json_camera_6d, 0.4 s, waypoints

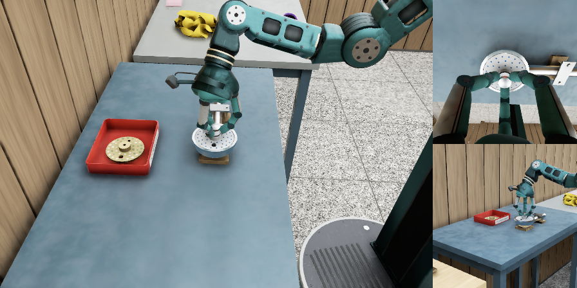R -3 -39 846, -1 76 65, 50 -56 66, 21, tips 0 -20 151, 16 9 151, -16 9 152. Base. Camera 606, 2 -76 -65
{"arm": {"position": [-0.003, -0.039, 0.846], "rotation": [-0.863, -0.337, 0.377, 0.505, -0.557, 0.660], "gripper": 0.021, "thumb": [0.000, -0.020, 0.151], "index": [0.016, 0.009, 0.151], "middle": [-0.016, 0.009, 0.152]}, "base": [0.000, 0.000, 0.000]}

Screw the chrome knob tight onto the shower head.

{"arm": {"position": [-0.003, -0.039, 0.845], "rotation": [-0.482, -0.579, 0.658, 0.876, -0.302, 0.376], "gripper": 0.008, "thumb": [0.000, -0.019, 0.151], "index": [0.016, 0.010, 0.151], "middle": [-0.016, 0.010, 0.152]}, "base": [0.000, 0.000, 0.000]}
